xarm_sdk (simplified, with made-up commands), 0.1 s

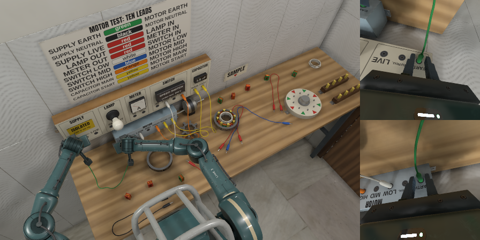R 669 -15 62, 58 0 -82, 0 100 -1, 26. L 687 179 193, 57 0 -82, 0 100 -1, 26. Base. Camera -76 72 1288, 50 -27 -83, -48 -88 -1
right.set_servo_cartesian([668.9, -14.7, 62.2, -179.6, 35.3, -179.6])
right.set_gripper_position(198)
left.set_servo_cartesian([687.0, 179.3, 193.2, -179.6, 34.9, -179.5])
left.set_gripper_position(198)
base.move(0.0, 0.0, 0.0)

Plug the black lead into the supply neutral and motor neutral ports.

right.set_servo_cartesian([668.9, -14.7, 63.2, -179.6, 35.3, -179.6])
left.set_servo_cartesian([686.1, 179.8, 195.2, -179.6, 34.8, -179.5])
base.move(0.3, 0.0, 0.0)
